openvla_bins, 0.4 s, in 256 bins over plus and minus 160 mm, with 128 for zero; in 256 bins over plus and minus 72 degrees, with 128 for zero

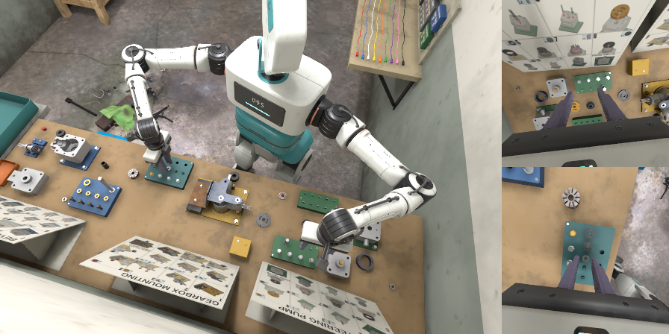R -350 -6 1160, -2 48 88, 27 -84 46, 31. L 197 254 864, -2 47 88, -96 -24 11, 60. Base. Camera 1090, 2 -47 -88

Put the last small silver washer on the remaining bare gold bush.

128 134 140 128 128 128 61 128 128 128 128 128 128 119 128 128 128
